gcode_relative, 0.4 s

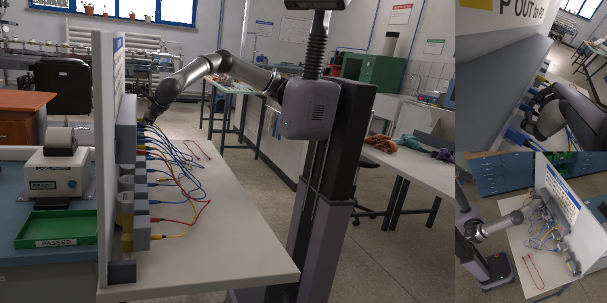R 630 -94 1035, 46 7 -89, -6 -99 -11, 1, tips 13 29 90, 15 48 93, 6 38 53, -9 36 47. Base. Camera 648 1034 1352, -28 -90 -32, -96 26 10

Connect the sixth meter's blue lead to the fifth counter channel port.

G91 G1 X-3.7 Y-0.8 Z-0.6 A0.0 B0.0 C0.0 S0.0
M100 (thumb) -0.9 -2.1 2.2
M100 (index) -0.7 1.9 4.0
M100 (base) 0.3 0.3 0.0
